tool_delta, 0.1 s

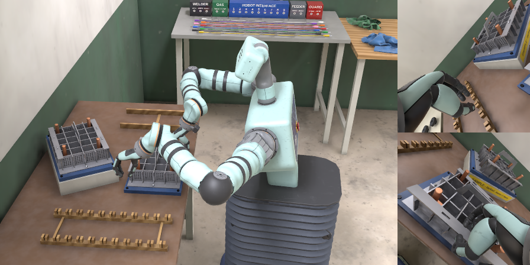R -70 1027 1522, 20 97 -11, -97 21 8, 9, tips 15 23 91, 15 52 91, 5 38 54. L -241 938 1273, -14 99 1, 99 14 -8, 14, tips 12 -26 105, 17 -52 105, 3 -52 105. Base. Camera 1105, 0 52 85, 100 0 0

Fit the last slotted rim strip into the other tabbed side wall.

R498503503510501502491t500503499i501496498m500500500 L500500500500500500501t500500500i500501500m500500500 B500500500
